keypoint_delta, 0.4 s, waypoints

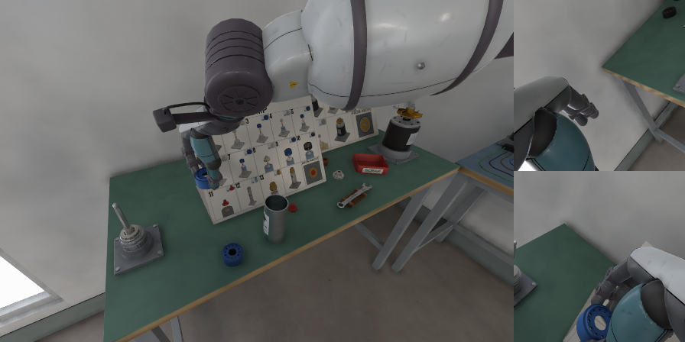R -107 281 365, 0 100 1, -58 -1 81, 43, tips 21 27 153, 34 91 154, 9 91 154. L -545 324 185, 0 100 -1, 11 -1 -99, 119, tips 21 14 152, 30 -130 154, 6 -130 154. Base. Camera 494, 0 60 80, 100 0 0

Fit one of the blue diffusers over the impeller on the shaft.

R350498465499499521496499478t503524494i498487497m499490497 L500500500500501500500500500t500500500i500500500m500500500 B500500500
